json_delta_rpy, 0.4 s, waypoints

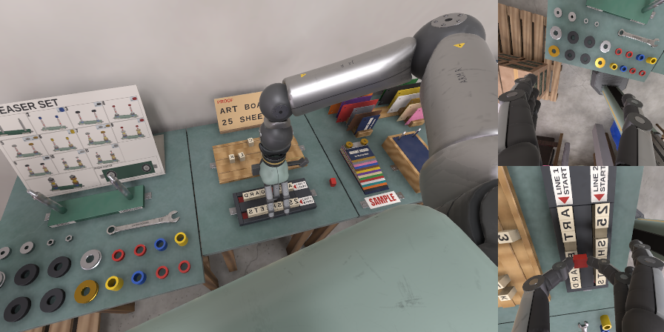R 395 -218 889, -9 0 -100, -98 16 9, 17, tips 0 -19 145, 23 79 145, 0 16 146, -23 79 145. L 347 444 1176, 0 0 -100, 0 -100 0, 126, tips 0 76 145, 23 -74 147, 0 -74 147, -23 -74 147. Base. Head -23 56. Camera 119 -27 1508, 51 -22 -83, -39 -92 0

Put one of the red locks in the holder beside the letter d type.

{"right": {"position": {"x": 24.7, "y": 76.4, "z": -1.1}, "rotation": {"roll": 0.3, "pitch": -0.5, "yaw": 0.0}, "grip": 0.01, "thumb": {"thumb_x": 0.0, "thumb_y": 10.6, "thumb_z": -3.7}, "index": {"index_x": 0.0, "index_y": -0.2, "index_z": 0.1}, "middle": {"middle_x": 0.0, "middle_y": -15.7, "middle_z": -5.9}, "ring": {"ring_x": 0.0, "ring_y": -0.2, "ring_z": 0.1}}, "left": {"position": {"x": 0.1, "y": 0.4, "z": 0.5}, "rotation": {"roll": 0.0, "pitch": -0.1, "yaw": 0.0}}, "base": {"forward": 0.0, "left": -0.1, "turn_left": 0.0}, "head": {"pan": 0.2, "tilt": 0.0}}
